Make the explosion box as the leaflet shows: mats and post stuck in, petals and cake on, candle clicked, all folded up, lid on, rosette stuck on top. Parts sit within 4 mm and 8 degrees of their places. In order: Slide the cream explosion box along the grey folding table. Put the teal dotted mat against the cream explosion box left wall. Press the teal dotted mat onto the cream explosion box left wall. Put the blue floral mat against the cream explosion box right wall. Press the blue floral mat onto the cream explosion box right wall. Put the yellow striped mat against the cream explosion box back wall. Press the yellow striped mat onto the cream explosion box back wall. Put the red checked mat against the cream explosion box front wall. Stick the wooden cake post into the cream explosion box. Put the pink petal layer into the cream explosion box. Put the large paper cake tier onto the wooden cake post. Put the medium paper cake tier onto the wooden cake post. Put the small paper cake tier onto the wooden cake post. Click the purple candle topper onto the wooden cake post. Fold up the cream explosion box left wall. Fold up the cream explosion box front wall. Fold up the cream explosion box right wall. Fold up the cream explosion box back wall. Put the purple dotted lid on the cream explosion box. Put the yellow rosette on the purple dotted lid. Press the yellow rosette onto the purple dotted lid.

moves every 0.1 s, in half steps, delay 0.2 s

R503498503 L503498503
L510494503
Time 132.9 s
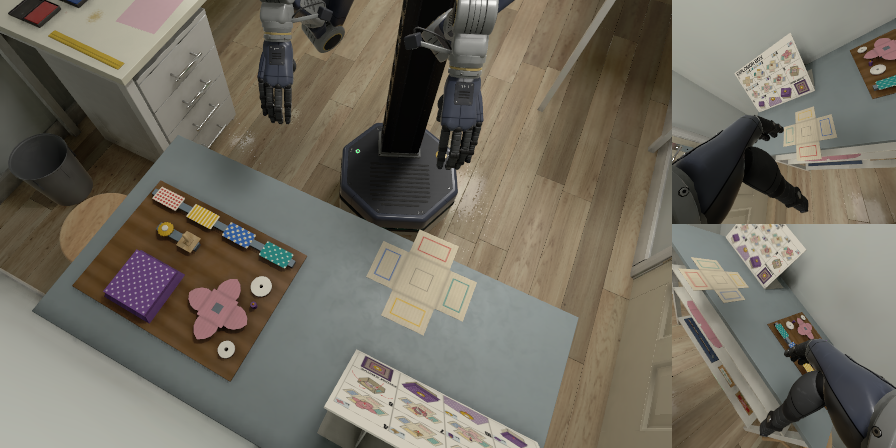C564 R472698428500600500496500400096t515488623i521606624m504606625r487607622l472604602e492706497 L555679386500600500504500600096t515512623i521394624m504394625r487393622l472396602e567683466

L523488501
L543486499
L564488499
L577496499
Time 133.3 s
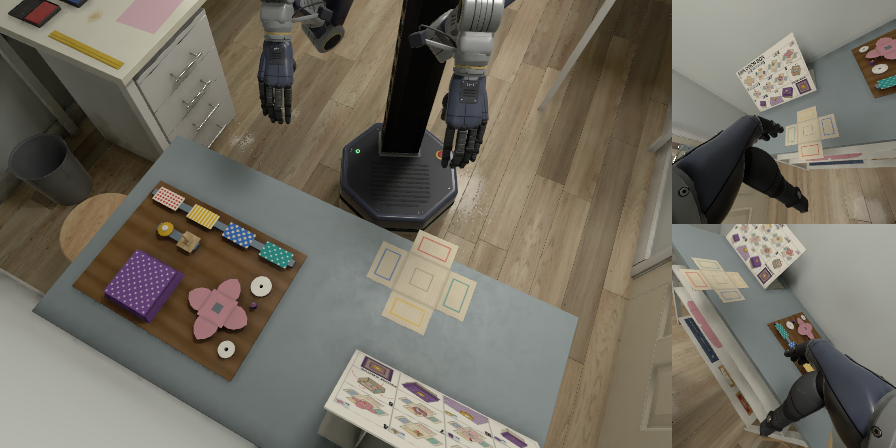C564 R472698428500600500496500400096t515488623i521606624m504606625r487607622l472604602e492706497 L558678386500600500504500600096t515512623i521394624m504394625r487393622l472396602e567682465

L578504500
L562508500
L541512501
L523510501
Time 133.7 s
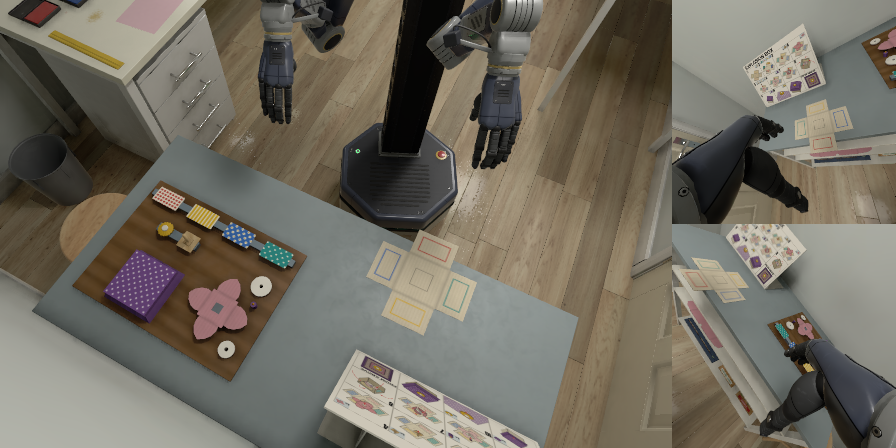C564 R472698428500600500496500400096t515488623i521606624m504606625r487607622l472604602e492706497 L574677385500600500504500600096t515512623i521394624m504394625r487393622l472396602e570684461

hold
hold
hold
hold
hold
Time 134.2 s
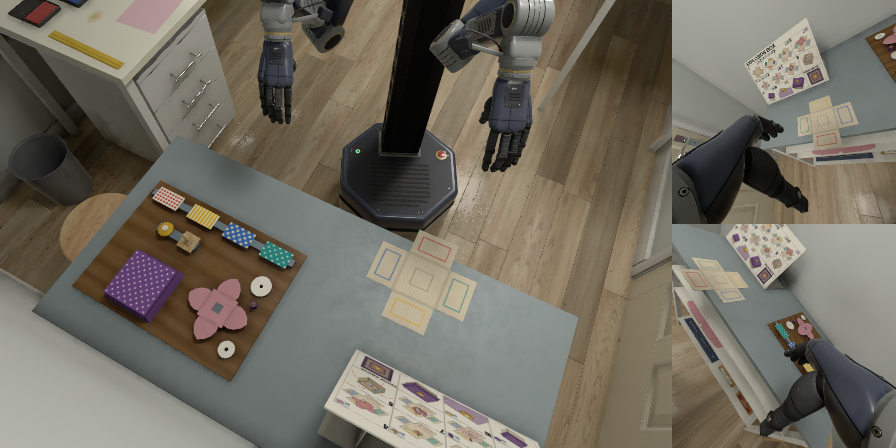C564 R472698428500600500496500400096t515488623i521606624m504606625r487607622l472604602e492706497 L578679385500600500504500600096t515512623i521394624m504394625r487393622l472396602e572686460

L503498505
hold
hold
hold
B503499500
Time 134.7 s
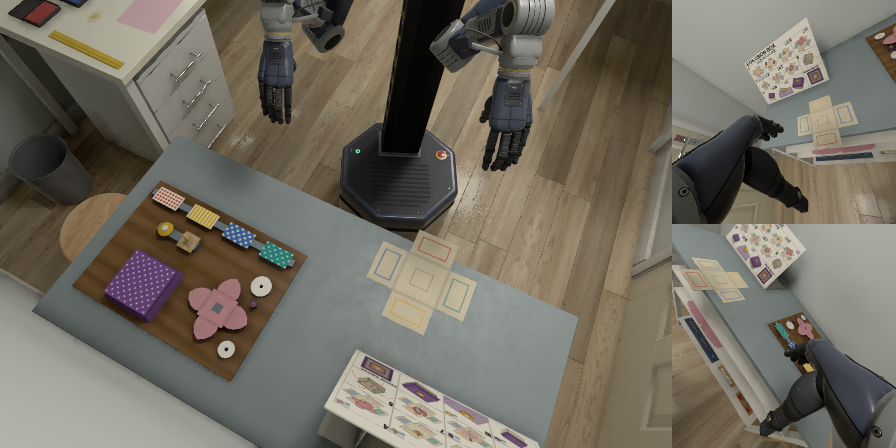C564 R472698428500600500496500400096t515488623i521606624m504606625r487607622l472604602e492706497 L578679386500600500504500600096t515512623i521394624m504394625r487393622l472396602e572686460

B512497500
B524495500
L501502493 B536492501
B545490501
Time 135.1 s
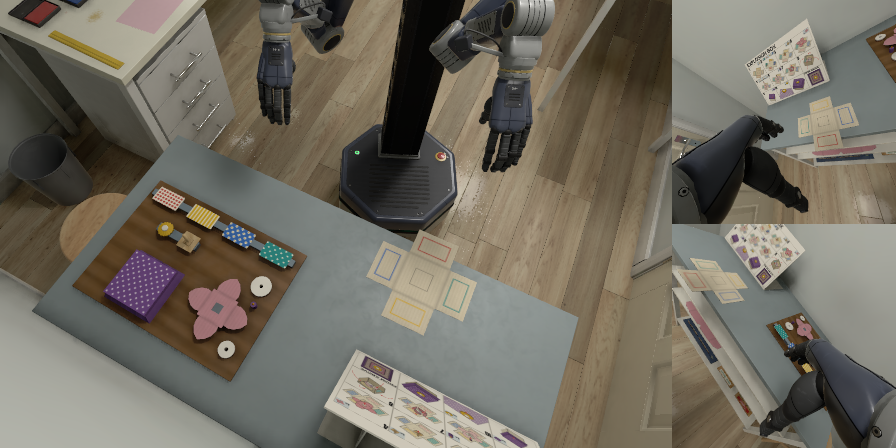C564 R471697426500600500496500400096t515488623i521606624m504606625r487607622l472604602e491706495 L577678384500600500504500600096t515512623i521394624m504394625r487393622l472396602e571686458

B550489501
B553489501
B553489501
B550489501
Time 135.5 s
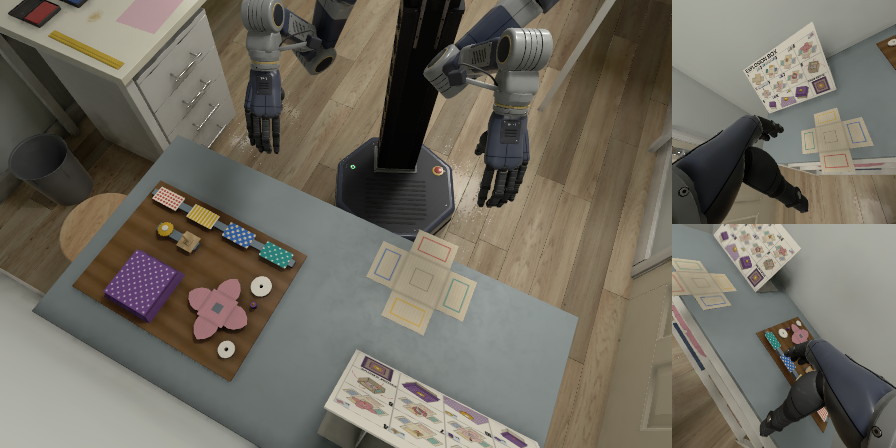C564 R466698404500600500496500400096t515488623i521606624m504606625r487607622l472604602e486706477 L572679362500600500504500600096t515512623i521394624m504394625r487393622l472396602e567686440

B544490501
B536492501
B526494500
B514497500
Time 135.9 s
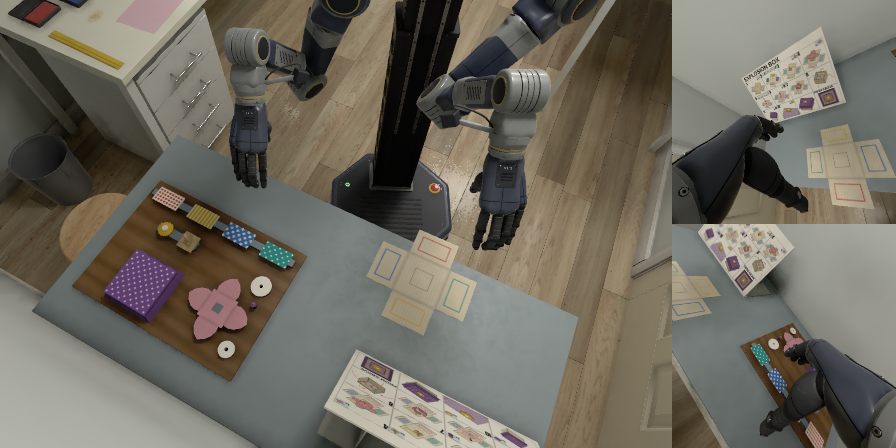C564 R461698383500600500496500400096t515488623i521606624m504606625r487607622l472604602e481706455 L567679341500600501504499600096t515512623i521394624m504394625r487393622l472396602e561686418

hold
hold
hold
hold
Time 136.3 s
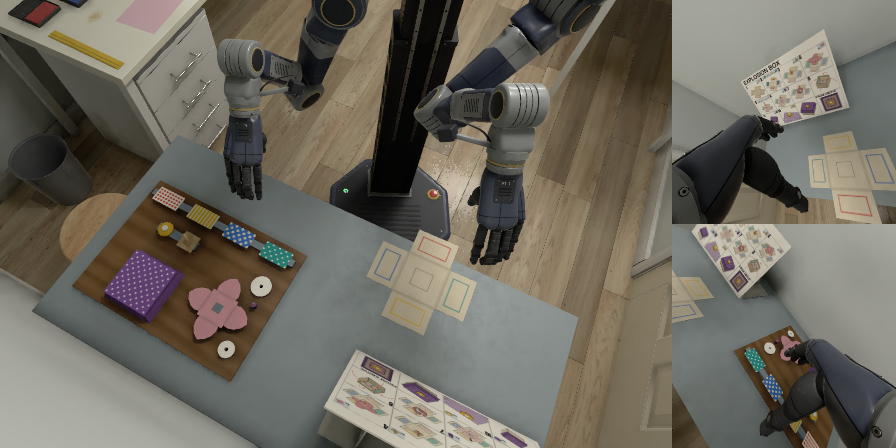C564 R460698378500600500496500400096t515488623i521606624m504606625r487607622l472604602e479706447 L566679336500600500504500600096t515512623i521394624m504394625r487393622l472396602e559686411

hold
hold
R502498501
hold
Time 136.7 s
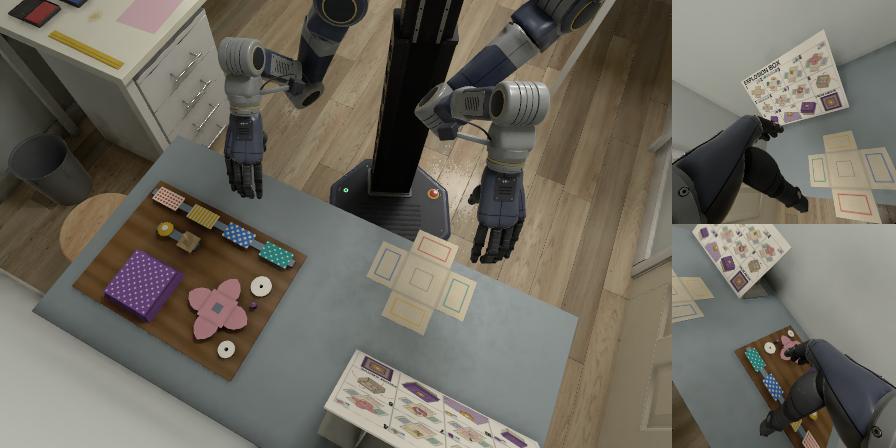C564 R460698378500600500496500400096t515488623i521606624m504606625r487607622l472604602e479706448 L566679336500600500504500600096t515512623i521394624m504394625r487393622l472396602e559686411

hold
hold
R502502501 L502504501
R502514501e498514499 L502514501e500514500
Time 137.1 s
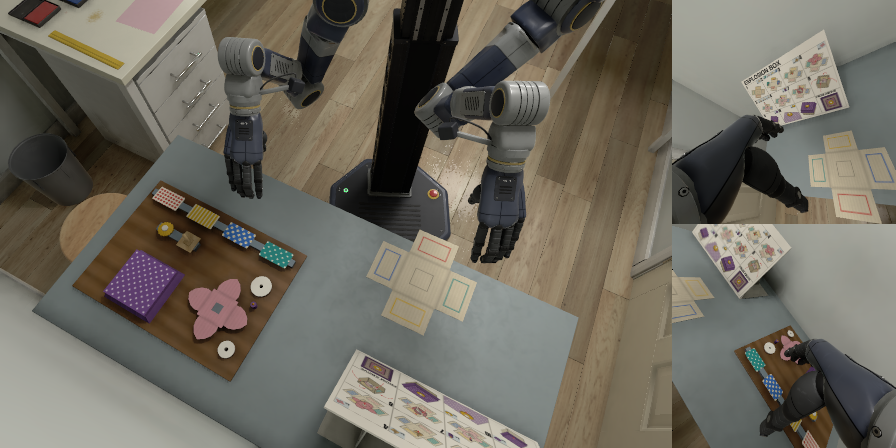C564 R460698379500600500496500400096t515488623i521606624m504606625r487607622l472604602e479706448 L566679337500600500504500600096t515512623i521394624m504394625r487393622l472396602e559686411

R502528501e496530499 L502528501e498530499
R503540503e500542500 L503540503e500540500
R503550503e513546500 L503550503e505548504
R503548503e511546499 L503550503e505548504
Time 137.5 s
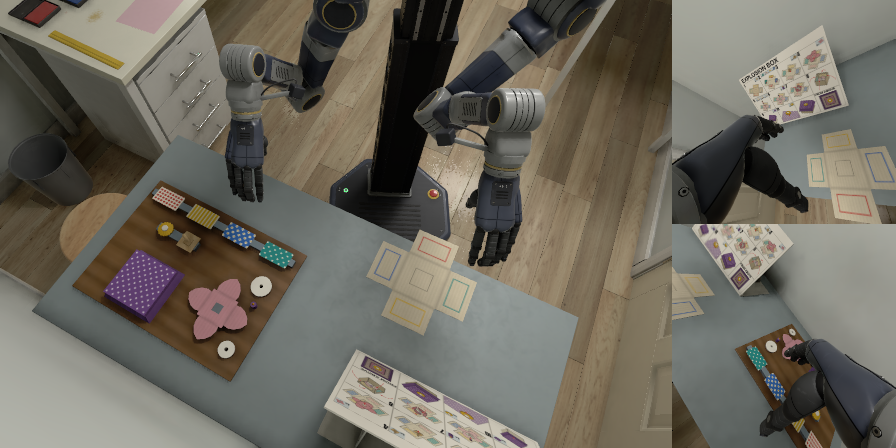C564 R460703378500600500496500400096t515488623i521606624m504606625r487607622l472604602e479709448 L566684336500600500504500600096t515512623i521394624m504394625r487393622l472396602e559689411

R502544501e503542500 L502544501e502544501
R502538501e497540500 L502538501e498540499
R502538501e497540500 L502538501e498538499
R502538501e498540499 L503538503e500540500
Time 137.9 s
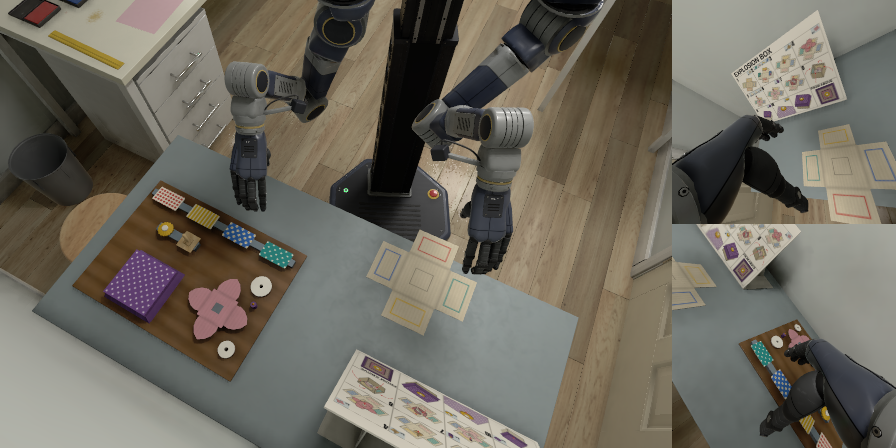C564 R460713378500600500496500400096t515488623i521606624m504606625r487607622l472604602e481719448 L566695336500600500504500600096t515512623i521394624m504394625r487393622l472396602e560699412

R502538501e500540500 L503538503e500540500
R503534503e494538500 L502534501e500538497
R503524503e480534499 L502524501e494530492
Re483518499 L503510503
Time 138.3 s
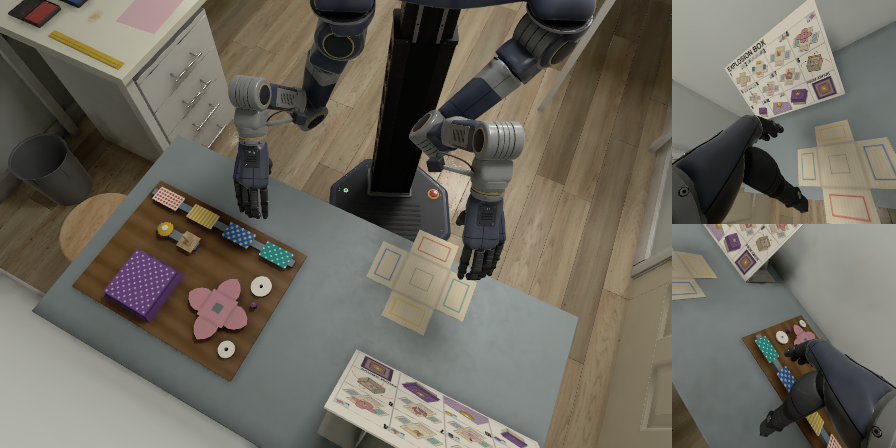C564 R460722378500600500496500400096t515488623i521606624m504606625r487607622l472604602e481728448 L566703336500600500504500600096t515512623i521394624m504394625r487393622l472396602e560708412

R502500501
hold
hold
hold
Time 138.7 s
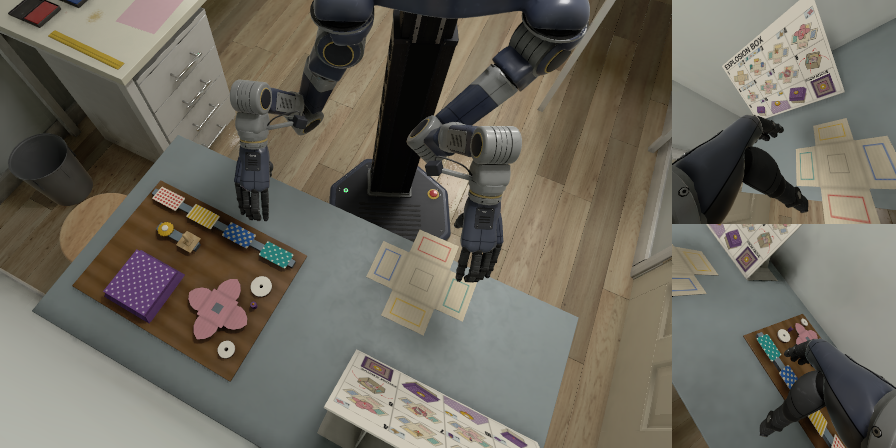C564 R460724378500600500496500400096t515488623i521606624m504606625r487607622l472604602e478732447 L566705336500600500504500600096t515512623i521394624m504394625r487393622l472396602e559712411

hold
Rr500499500
Ri501500500m501500500r500480501l501492504
Ri502500500m502500500r501448487l503463506 L502500501
Ri502500500r502438457l507439486
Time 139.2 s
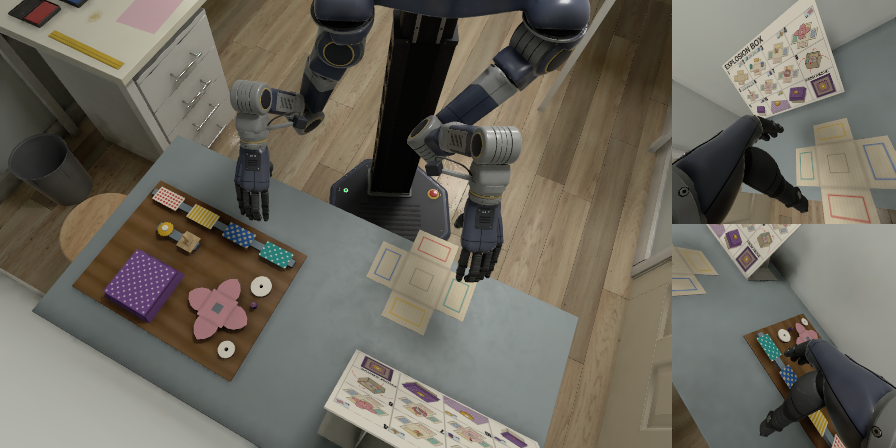C564 R460724378500600500496500400096t515488623i521606624m504606625r487605622l472604602e479732447 L566705336500600500504500600096t515512623i521394624m504394625r487393622l472396602e559712411

Rr502459447l506447460
Rr502486461l505474456
Rr501499488l500496474
Rr500500498l500500492
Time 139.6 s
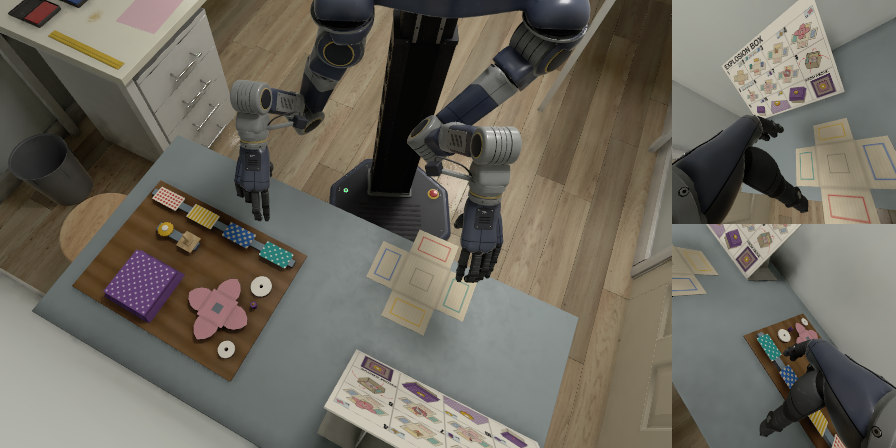C564 R460724378500600500496500400096t515488623i523606624m506606625r489540575l479539579e479732447 L566706336500600500504500600096t515512623i521394624m504394625r487393622l472396602e559712411

R504500501t500504501i500493501m500496500r500500497l500501495
R515498494500494500500t500512501i500485501m500488500
R530496483500486500500i501486501m500488500
R550496469500478500500t500513500i501489500m500488500
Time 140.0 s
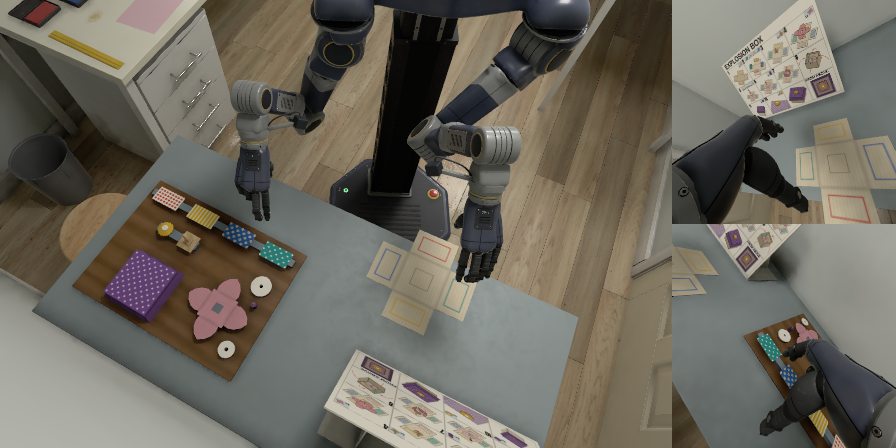C564 R460724378500600500497500400096t515490624i523601625m506604625r490540568l479539561e479732447 L566706336500600500504500600096t515512623i521394624m504394625r487393622l472396602e559712411

R569496456500472500500t500505500i500496500m500495500
R581500451500468500500t500506500i500497500m501495500
R588504448498466499500t500503500i499500500m501499500e473490470
R591506451498464499500t500507500i500498500m500498500r500500499l500500499
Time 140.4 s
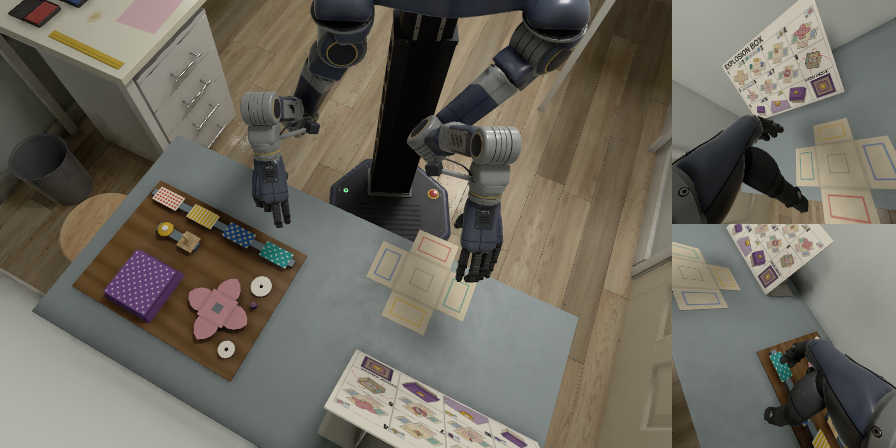C564 R472724370500600501515501401071t515503624i524588626m506591625r490540566l479539560e475731444 L566706336500600500504500600096t515512623i521394624m504394625r487393622l472396602e559712411

R592508452498466499500t500502500i500499500m500497500r500501500
R592510452498466499500t500506500i500497500
R593510455498466499500t500499500i500500499r500500501
R596510458498468499500i500501500
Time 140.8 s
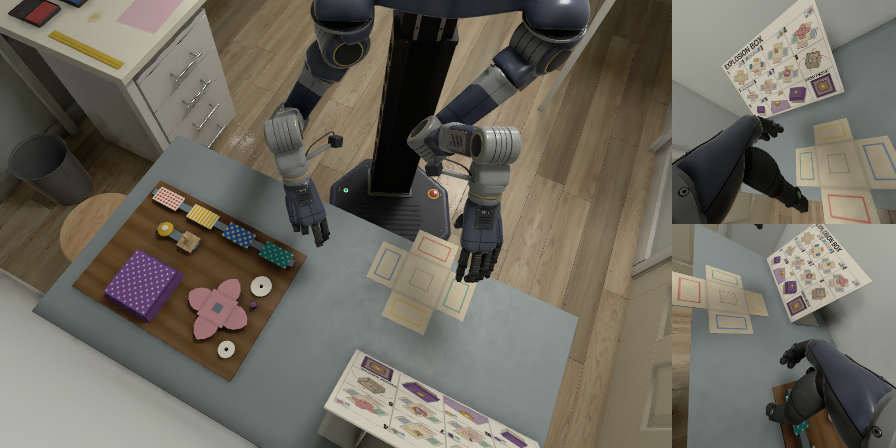C564 R492726359500600501540501409064t515509624i524586626m506588625r490540566l478539559e469728436 L566706336500600500504500600096t515512623i521394624m504394625r487393622l472396602e559712411

R596512461498470499500e491482443
R596512463498470499500e495480441
R598512465498470499500t500499500e503480437
R599514466497470497500e512480437
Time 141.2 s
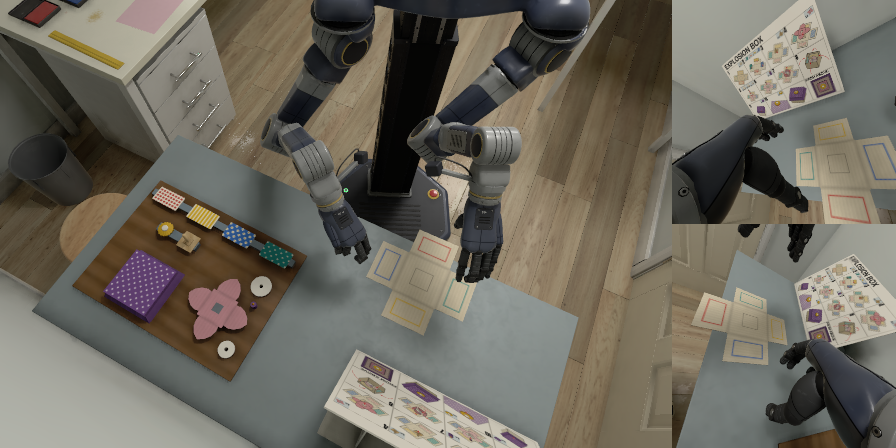C564 R512729349500600501561501421064t515508624i524587626m507587625r490540566l478539559e467725423 L566706336500600500504500600096t515512623i521394624m504394625r487393622l472396602e559712411

R600516469496470499500
R598516473497470500500
R597518475498472499500
R593522476497474497500
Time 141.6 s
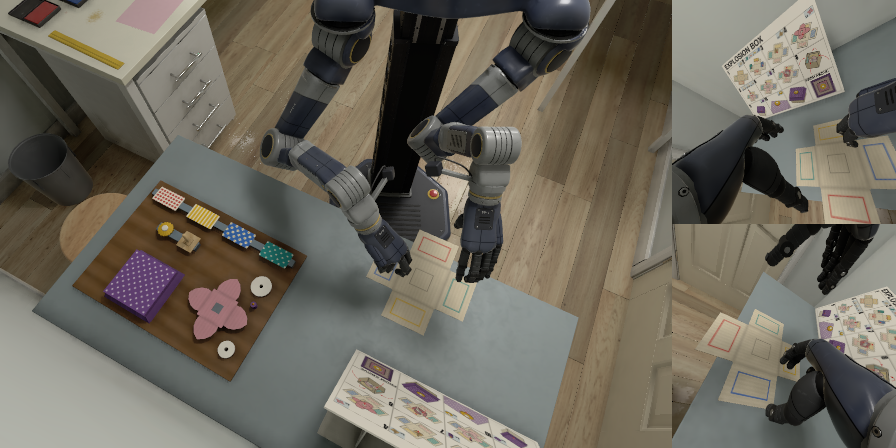C564 R534732342500600501578500438064t515508624i524587626m507587625r490540566l478539559e468720409 L566706336500600500504500600096t515512623i521394624m504394625r487393622l472396602e559712411

R584524482497478497500
R557524488497484497500
R531522495498490499500
R511512499498496499500
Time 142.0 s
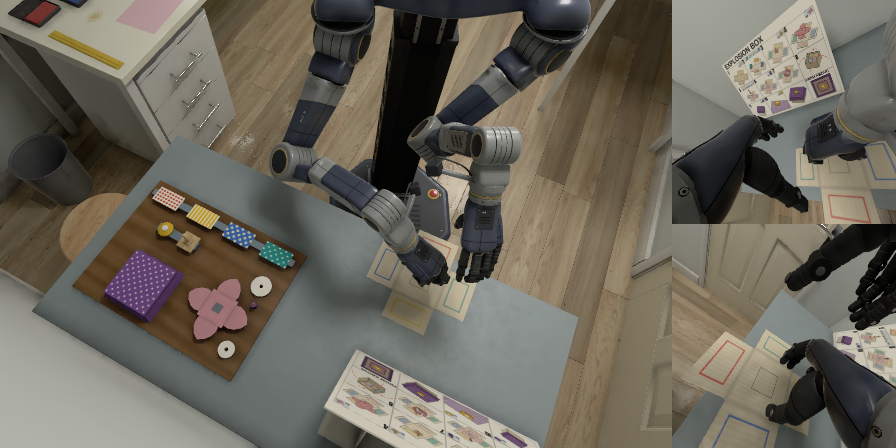C564 R553737337501600500588500453064t515507624i524587626m507587625r490540566l478539559e476716396 L566706336500600500504500600096t515512623i521394624m504394625r487393622l472396602e559712411

hold
hold
R502500501
R502502501
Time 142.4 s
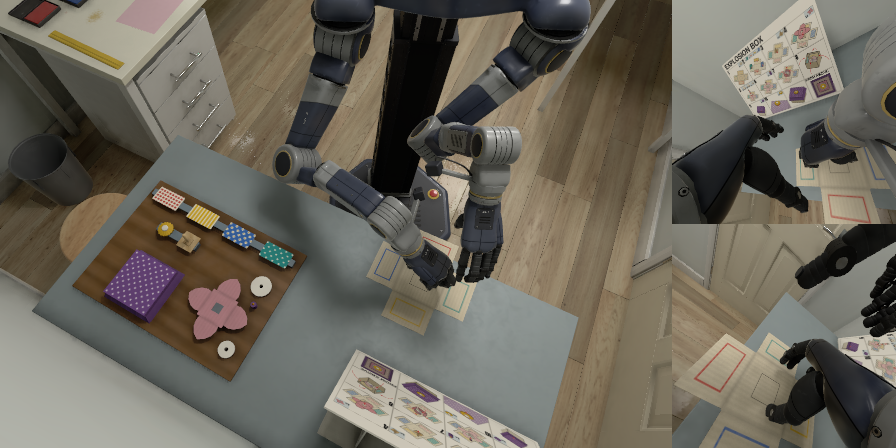C564 R555740336501600499590499456064t515507624i524587626m507587625r490540566l478539559e478716395 L566706336500600500504500600096t515512623i521394624m504394625r487393622l472396602e559712411

R499516502
R496530502e495508512
R496536502
R499536502
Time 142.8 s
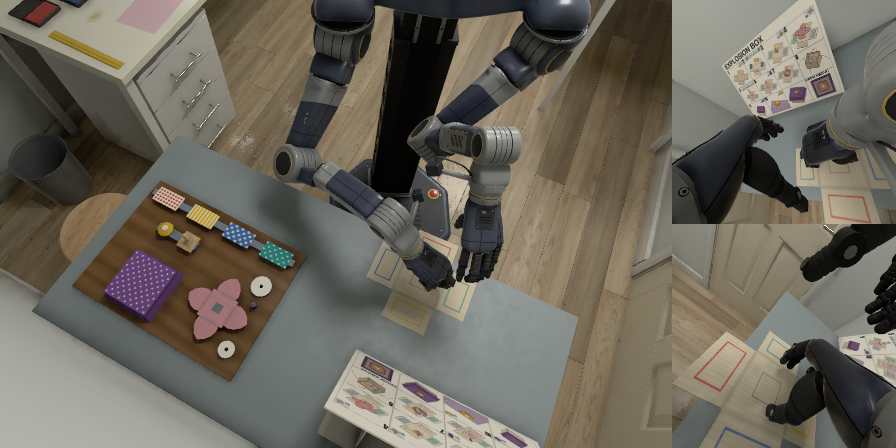C564 R555742336501600499590499456064t515507624i524587626m507587625r490540566l478539559e478717396 L566706336500600500504500600096t515512623i521394624m504394625r487393622l472396602e559712411

R500530503
R499520502
R484510500
R467508499
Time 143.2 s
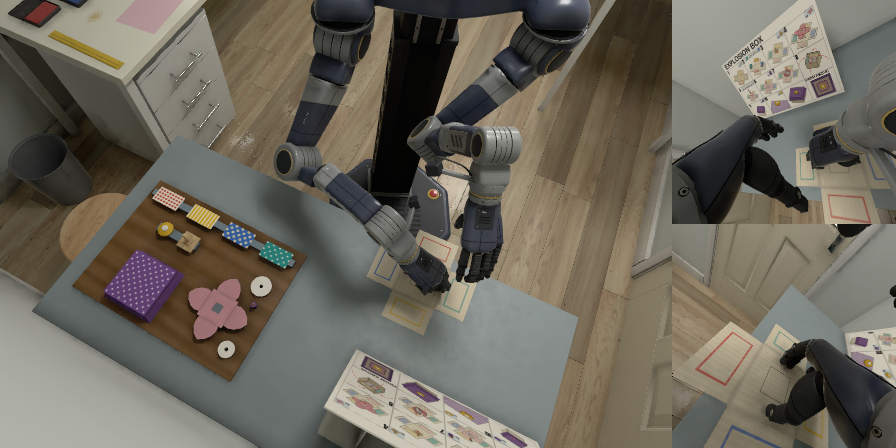C564 R554749336502600499590498456064t515507624i524587626m507587625r490540566l478539559e478719399 L566706336500600500504500600096t515512623i521394624m504394625r487393622l472396602e559712411

R447508497500502500500
R429508498t497496500
R420506498t496494500
R419506497t496493500e471502531
